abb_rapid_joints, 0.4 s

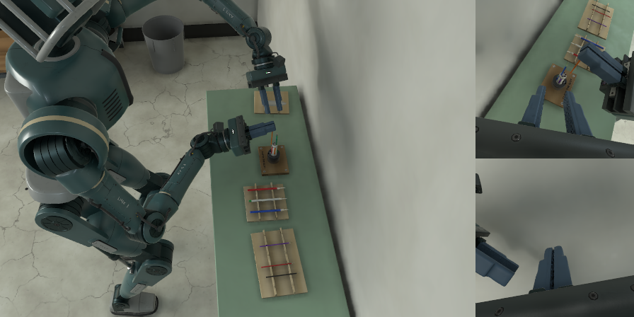R joints 22 8 -62 88 -86 -60 -82, 531 8 173, 95 2 31, 3 -100 0, 2. L joints 96 39 -114 87 -51 37 -49, 548 89 162, 17 -64 -75, -97 -26 0, 28. Torso joints 372. Base. Camera 374 -865 1154, 4 61 -79, 100 -8 0
T_ROB_R: MoveAbsJ [22.4,7.9,-61.6,88.3,-86.3,-59.6,-81.9], vmax, fine, tool0;
T_ROB_R: g_MoveTo 1.6;
T_ROB_L: MoveAbsJ [96.4,39.3,-114.0,87.1,-51.4,37.5,-49.4], vmax, fine, tool0;
T_ROB_L: g_MoveTo 27.5;
Set_torso [372.1];
Set_base [0.0,0.0,0.0];

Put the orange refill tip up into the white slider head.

T_ROB_R: MoveAbsJ [23.6,7.3,-61.3,85.7,-86.4,-59.0,-80.3], vmax, fine, tool0;
T_ROB_R: g_MoveTo 0.0;
Set_base [-0.1,0.1,0.0];
